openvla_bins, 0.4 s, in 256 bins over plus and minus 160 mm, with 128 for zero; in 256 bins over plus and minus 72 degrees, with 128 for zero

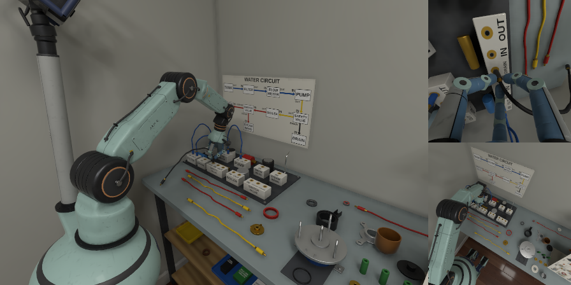R -7 72 1165, -22 91 35, -97 -18 -15, 13, tips 0 -14 145, 13 8 145, -12 7 146. Base. Camera 590, -5 -93 -38

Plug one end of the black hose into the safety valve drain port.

128 127 128 128 128 128 20 128 129 130 126 126 129 130 126 129 128 128 128
